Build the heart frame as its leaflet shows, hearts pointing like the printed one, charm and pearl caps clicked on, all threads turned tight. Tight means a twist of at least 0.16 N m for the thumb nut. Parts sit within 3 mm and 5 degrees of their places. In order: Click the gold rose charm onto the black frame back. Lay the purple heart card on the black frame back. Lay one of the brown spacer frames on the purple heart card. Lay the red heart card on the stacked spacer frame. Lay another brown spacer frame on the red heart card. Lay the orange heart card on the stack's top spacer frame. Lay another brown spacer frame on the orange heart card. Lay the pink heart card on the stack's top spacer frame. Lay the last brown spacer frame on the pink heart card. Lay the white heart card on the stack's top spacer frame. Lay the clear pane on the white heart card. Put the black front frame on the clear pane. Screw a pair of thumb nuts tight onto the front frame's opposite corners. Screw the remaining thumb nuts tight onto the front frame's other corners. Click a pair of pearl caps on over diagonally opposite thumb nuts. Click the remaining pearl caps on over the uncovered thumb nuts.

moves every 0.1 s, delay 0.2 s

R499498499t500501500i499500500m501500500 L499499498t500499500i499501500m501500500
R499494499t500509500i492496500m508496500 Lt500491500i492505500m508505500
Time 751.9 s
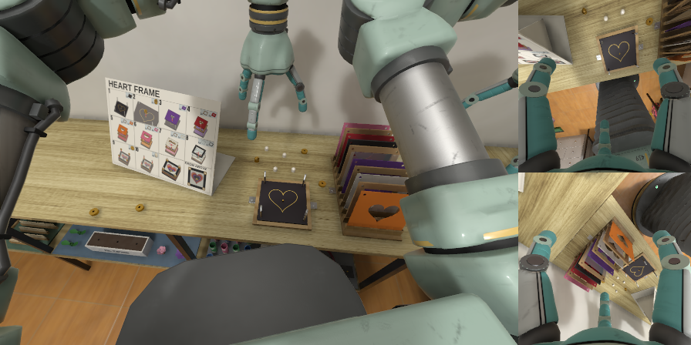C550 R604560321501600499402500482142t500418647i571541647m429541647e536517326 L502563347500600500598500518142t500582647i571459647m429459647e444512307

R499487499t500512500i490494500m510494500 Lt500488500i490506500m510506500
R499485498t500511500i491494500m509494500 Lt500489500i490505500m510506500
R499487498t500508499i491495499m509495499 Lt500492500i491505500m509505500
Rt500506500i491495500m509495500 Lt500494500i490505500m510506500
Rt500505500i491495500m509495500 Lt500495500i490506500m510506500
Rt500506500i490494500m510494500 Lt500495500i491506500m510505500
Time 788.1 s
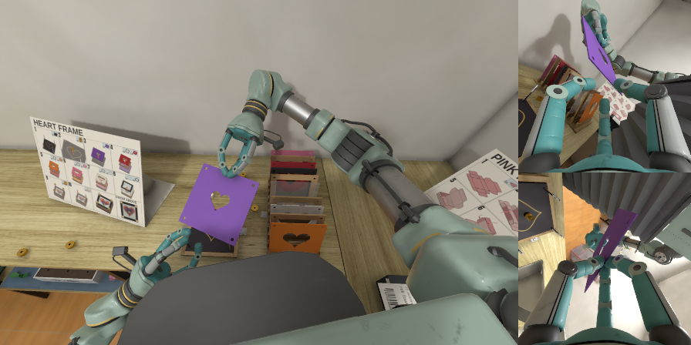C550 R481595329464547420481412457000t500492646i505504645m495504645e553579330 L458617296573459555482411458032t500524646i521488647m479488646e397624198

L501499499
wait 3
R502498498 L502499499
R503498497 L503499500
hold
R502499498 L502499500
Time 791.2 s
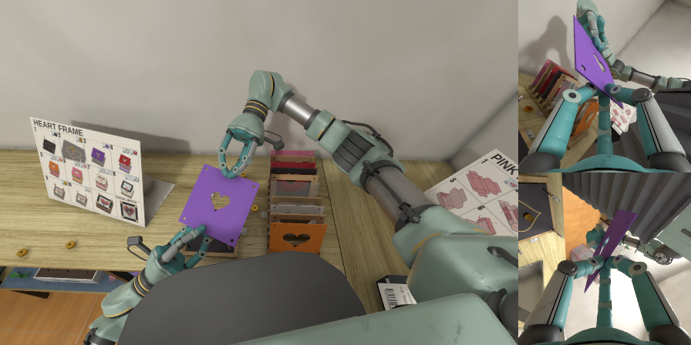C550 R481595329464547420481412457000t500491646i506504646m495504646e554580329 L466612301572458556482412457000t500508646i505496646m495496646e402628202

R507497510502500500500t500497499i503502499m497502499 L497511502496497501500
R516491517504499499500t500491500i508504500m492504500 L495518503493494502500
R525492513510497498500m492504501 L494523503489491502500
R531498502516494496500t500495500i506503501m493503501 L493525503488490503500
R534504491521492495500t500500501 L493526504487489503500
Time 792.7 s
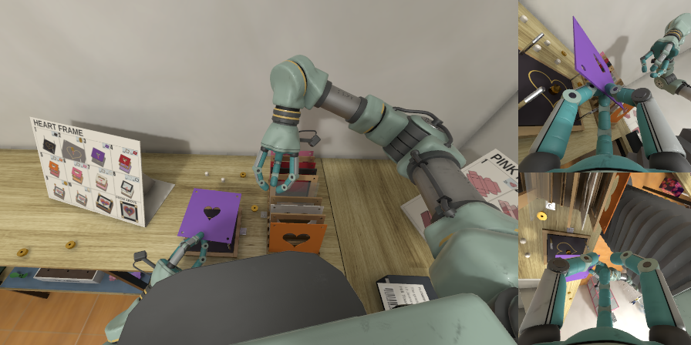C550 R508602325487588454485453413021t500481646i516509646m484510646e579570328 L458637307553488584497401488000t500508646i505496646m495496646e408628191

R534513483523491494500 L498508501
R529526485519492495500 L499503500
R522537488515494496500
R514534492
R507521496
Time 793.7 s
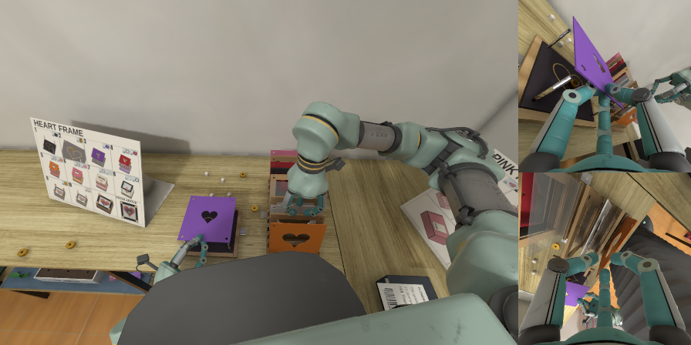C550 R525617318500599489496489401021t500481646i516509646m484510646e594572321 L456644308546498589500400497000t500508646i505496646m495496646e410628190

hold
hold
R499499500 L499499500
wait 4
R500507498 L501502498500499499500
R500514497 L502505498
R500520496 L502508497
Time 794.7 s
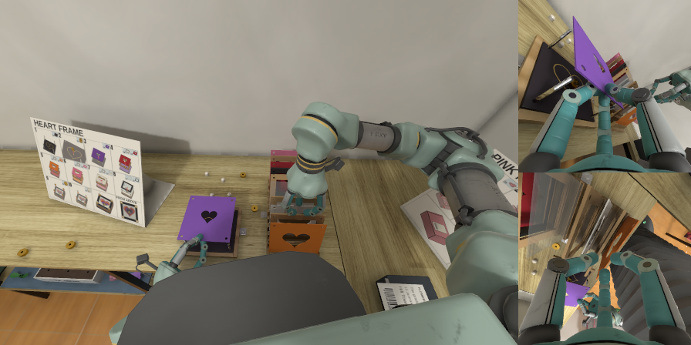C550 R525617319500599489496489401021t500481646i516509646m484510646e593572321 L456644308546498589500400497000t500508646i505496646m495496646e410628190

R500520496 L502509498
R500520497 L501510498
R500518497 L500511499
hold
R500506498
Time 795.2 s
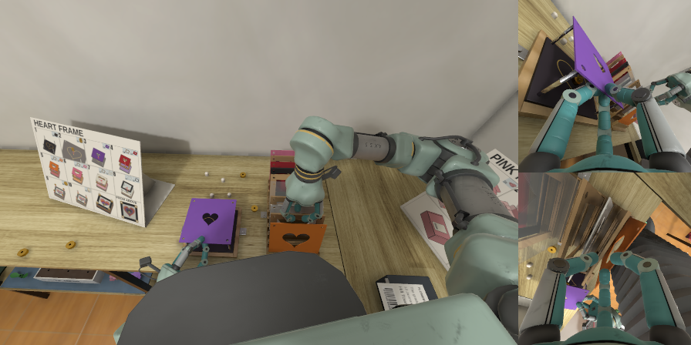C550 R525625318500599489496489401021t500481646i516509646m484510646e594577320 L457647308546497589499400497000t500508646i505496646m495496646e413629190

L500501499
hold
hold
hold
Rt500504500i497498500m504498500 L500504499496500500500t500488494i485509490m514509490
L500508500493500500500t500499500i499500500m501500500
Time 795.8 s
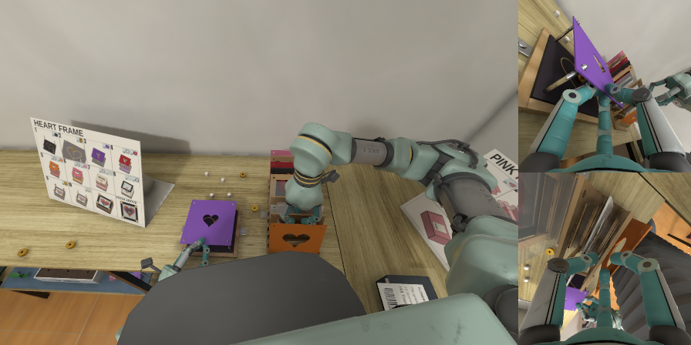C550 R525627317500599489496489401021t500481646i516509646m484510646e594578319 L457649308545497589499400497000t500508646i505496646m495496646e414630190

Rt500504500i496498500m504498500 L500512500490500501500t500501500i501499500m499499500
Rt500504500i496498500m504498500 L500514500489500501500t500502499i502499499m498499499
Rt500504500i496498500m504498500 L500515499488501501500t500503499i503499499m497499499
Rt500504500i496498500m504497500 L499514498488501501500
Rt500499500i496497500m504497500 L495510491
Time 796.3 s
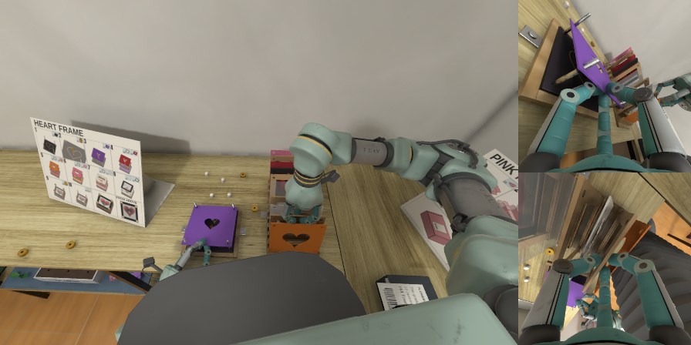C550 R525627317500599489496489401011t500486646i512507646m488507647e594579319 L457653308545506589500400507004t500512646i507495646m493495646e410629191

Rt500499500i501500500m504497500 L492505483i502499500m498499500
Rm505497500 L489502476t500499500
R501496499t500501499i499499499m502498499 L488499474499500500500
R501483502t500510495i487492493m512493492 L490494479496500500500
R500467505t500519490i476486484m521487483 L493488487492500500500t500501500m499500500
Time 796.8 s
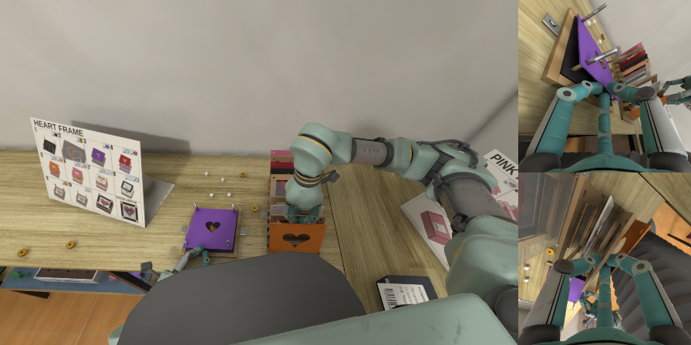C550 R525627317500599489496489401007t500486647i510506647m493505648e594578319 L454657303546515587500401516009t500513646i510494645m490494645e404625190

R498454507t500524485i472484477m527484475 L499481498489500500500i501499501m498499501
R497448506t500523486m526484476 L504478508488500501500t500502501i502499501
R496446504 L512482519
R495445502m526484477 L518489526
R495444501 L519501522498500500500
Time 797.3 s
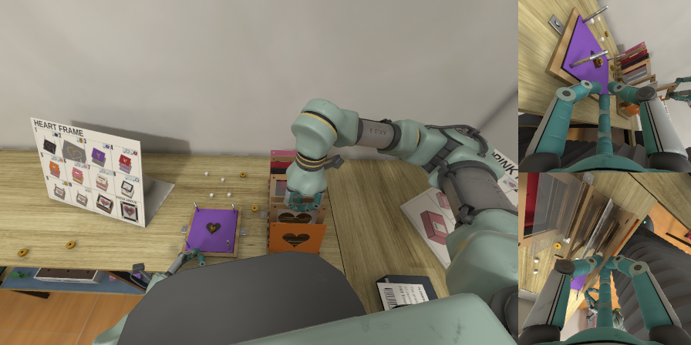C550 R524614320500599490496490401000t500489645i505504645m495504645e593571322 L453652301546524585501404527012t500514646i511493646m488493646e393619191

R494444501 L515510514
R492447502498501501500 L509516505
R489453502496502501500 L504517501
R484464503491503502500e481487509 L501514500
R479475505487504503500e479498509 L499506499
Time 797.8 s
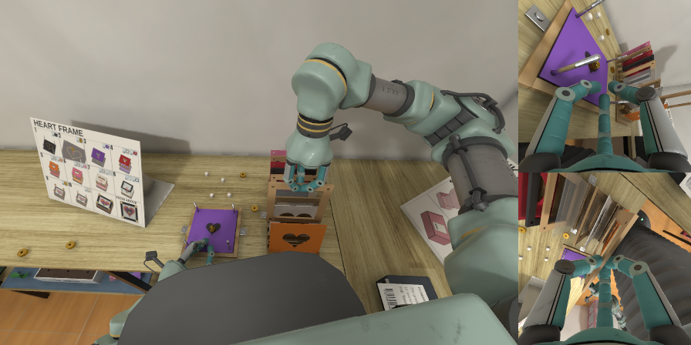C550 R522594321499599489495489401000t500489645i505504645m495504645e589558326 L458654308546527585501405530013t500515647i512493646m488493646e391622202

R476488506484505504500e479508508 L493489493505500500500
R476496506484506504500 L487475487510500500500
R483500504488505503500 L487474487511500500500
R490501501
hold
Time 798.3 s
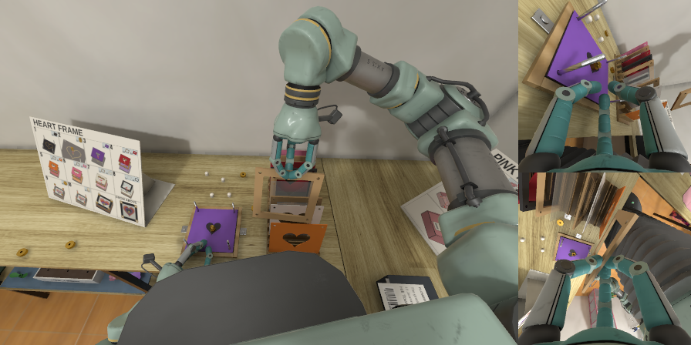C550 R514586322494596472490472405000t500489645i505504645m495504645e582555329 L457652306546522586501403525012t500515647i512493646m488493646e394622198

hold
hold
hold
R491502502493502502500 L501489497506503498500t500504500i504498500m496498500
R481504504487505503500 L502479494513507497500t500510500i509495500m491495500
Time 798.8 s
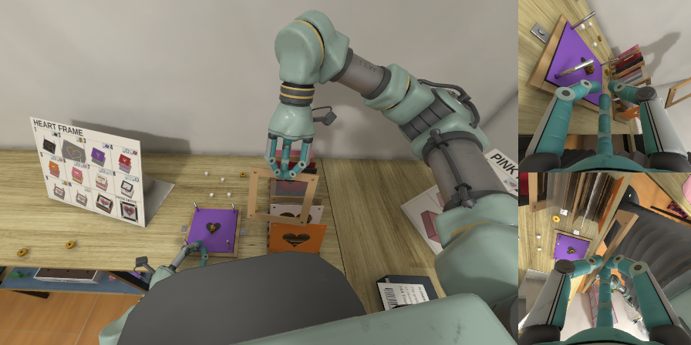C550 R512587323493595468489468406000t500489645i505504645m495504645e580557330 L455649305546518587501402520013t500515647i512493646m488493646e395621193

R473507507481507505500 L503470492518510495500e512503489
R469508508478508505500 L503467491520511495500e511503492
R468509508477508506500 L502466491521511495500
R468509508477508506500 L502465491522511495500
R468509507477509506500 L503465491522512495500
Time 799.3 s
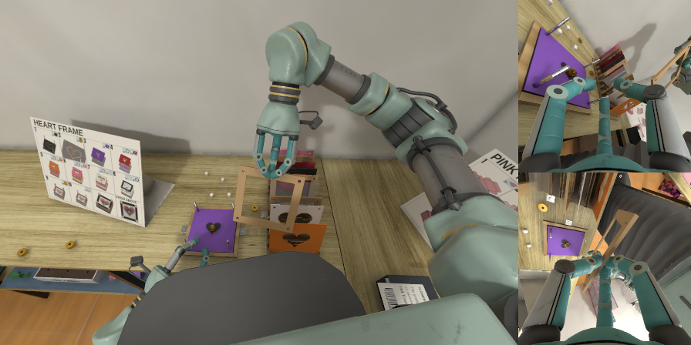C550 R504589325486586452484450415000t500489645i505504645m495504645e575562331 L456641303555501584498400503032t500524647i520488646m480488646e398622190

R468509507477509506500 L503465491522512495500
R468509507477509506500 L503465492522512495500
R468509507477509506500 L503465492522511494500
R469509507477508506500 L503465492522511494500
R470509506479508505500 L503466492520511495500
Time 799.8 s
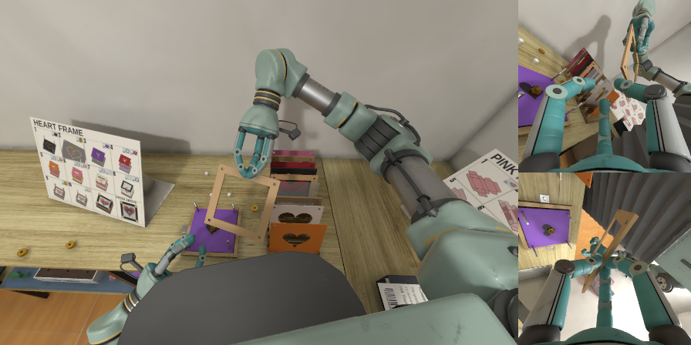C550 R491592327473566430481425436000t500489645i505504645m495504645e564572331 L457627299566475571490404476033t500524647i521488646m479488646e401624191

R478506504484506504500 L503475494515508496500
L502485496509505498500
hold
R500499499 L501497498
hold
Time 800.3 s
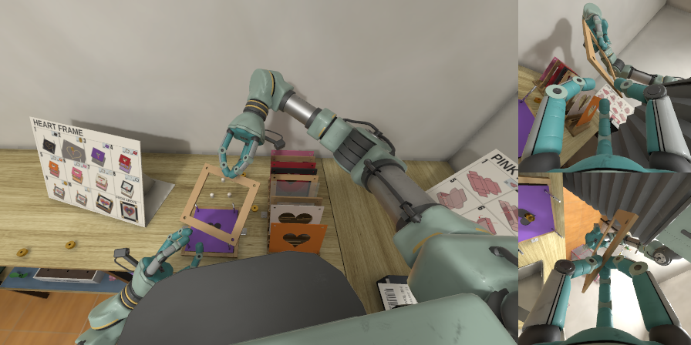C550 R481595329464547420481412457000t500489645i505504645m495504645e555579330 L458617296571458556481411458033t500524647i521488646m479488646e402626196

hold
hold
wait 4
L509494506499501501500t500495500i496502500m504502500
L517489512
L522485515t500495500i496502500m504503500
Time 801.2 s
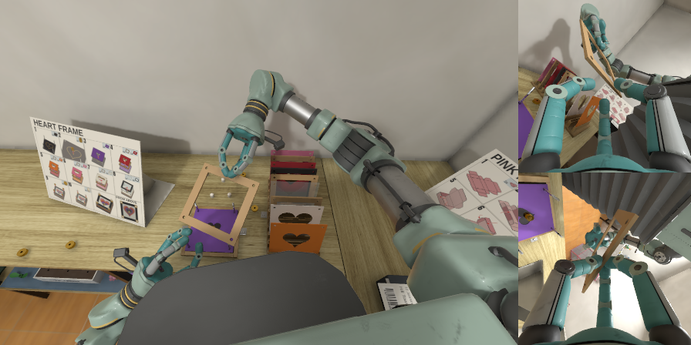C550 R481595329464547420481412457000t500489645i505504645m495504645e554579330 L458617296571457556480412457033t500524647i521488646m479488646e401626196

L521485514t500495500i496503500m504503500
L515489509t500495500i496503500m504503500
Lt500495500i496503500m504502500
R501498498 L504496501t500495500i496502500m504502500
Lt500495500i496502500m504502500
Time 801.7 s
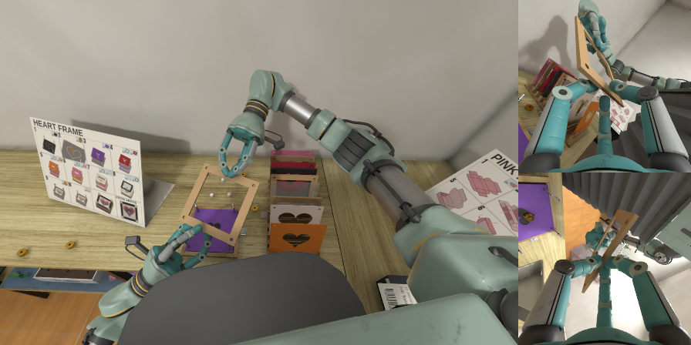C550 R481595329464547420481412457000t500489645i505504645m495504645e554579330 L465612301572458555481411458017t500516647i515492647m485492647e402629201

Lt500495500i496502500m504503500
Lt500499500i496503500m504503500
Li500501500m505503500
Lt500500499i501500499m506504499
Lt500496499i498502499m502502499
Lt500487494i486508493m511508492
